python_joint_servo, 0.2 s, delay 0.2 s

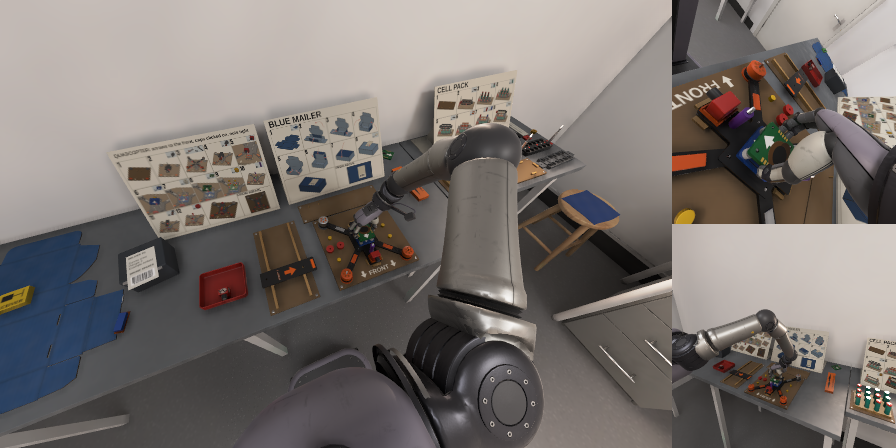R joints 117 36 1 83 -160 51 46, 453 -263 47, 0 0 -100, 1 100 0, 49, tips 13 6 105, 20 68 105, 5 68 105, -8 36 46. Torso joints 813. Base. Head -22 55. Camera 118 -30 664, 53 -21 -82, -38 -93 0
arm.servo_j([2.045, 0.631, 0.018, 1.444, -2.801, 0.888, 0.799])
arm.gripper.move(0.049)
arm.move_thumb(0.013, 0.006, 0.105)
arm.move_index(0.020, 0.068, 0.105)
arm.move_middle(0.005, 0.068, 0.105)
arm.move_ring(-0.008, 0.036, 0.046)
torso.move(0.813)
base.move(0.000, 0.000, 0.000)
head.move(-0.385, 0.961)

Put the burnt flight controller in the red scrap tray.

arm.servo_j([2.181, 0.536, 0.035, 1.613, -2.761, 0.795, 0.894])
arm.gripper.move(0.034)
arm.move_thumb(0.014, 0.023, 0.103)
arm.move_index(0.019, 0.059, 0.104)
arm.move_middle(0.005, 0.059, 0.103)
